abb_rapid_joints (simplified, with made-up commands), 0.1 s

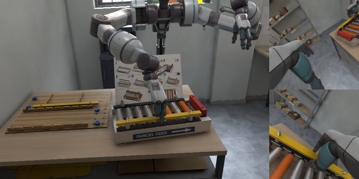R joints 109 31 -108 72 69 -44 47, 934 -151 967, 0 0 -100, 99 13 0, 19, tips 22 31 153, 23 85 155, 9 56 88. L joints 37 69 5 135 66 -94 40, 525 378 1180, 0 0 -100, -100 0 0, 119, tips 21 14 152, 30 -130 154, 6 -130 154. Torso joints 511. Base. Camera 1812 -271 1512, -91 1 -42, 4 100 -5
T_ROB_R: MoveAbsJ [109.1,31.1,-108.2,71.7,68.7,-44.2,47.3], v10, fine, tool0;
T_ROB_R: g_MoveTo 18.6;
T_ROB_R: Set_thumb [21.7,31.3,153.4];
T_ROB_R: Set_index [23.1,85.1,155.4];
T_ROB_R: Set_middle [8.9,55.6,87.7];
T_ROB_L: MoveAbsJ [36.9,68.8,5.1,135.5,65.7,-94.3,40.1], v10, fine, tool0;
T_ROB_L: g_MoveTo 119.0;
T_ROB_L: Set_thumb [21.4,13.7,151.9];
T_ROB_L: Set_index [29.9,-129.6,153.6];
T_ROB_L: Set_middle [5.8,-130.1,154.5];
Set_torso [511.2];
Set_base [0.0,0.0,0.0];

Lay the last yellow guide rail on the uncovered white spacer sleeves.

T_ROB_R: MoveAbsJ [110.0,31.5,-108.0,72.5,69.4,-45.0,47.0], v50, fine, tool0;
T_ROB_R: Set_thumb [21.8,31.2,153.4];
T_ROB_R: Set_index [22.4,85.4,155.3];
T_ROB_R: Set_middle [8.9,55.5,90.3];
T_ROB_L: MoveAbsJ [36.7,68.8,5.2,135.5,65.6,-94.3,40.1], v10, fine, tool0;
T_ROB_L: Set_thumb [21.3,13.5,151.9];
T_ROB_L: Set_index [30.0,-129.6,153.6];
